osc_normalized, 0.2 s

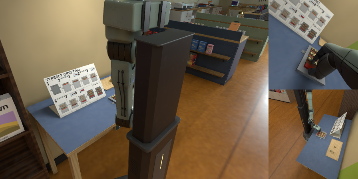R 387 -330 48, 10 -1 -99, 99 -5 10, 10, tips 20 35 149, 22 74 150, 8 54 76, -14 52 68. Base. Camera -408 494 835, 55 -65 -51, -75 -67 4

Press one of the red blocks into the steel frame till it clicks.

[-0.030, -0.009, 0.033, 0.003, 0.070, 0.063, 0.84, -0.001, 0.009, 0.000, -0.006, 0.006, 0.000, 0.000, 0.000, 0.029, 0.000, -0.014, 0.039, 0.000, 0.000, 0.000]
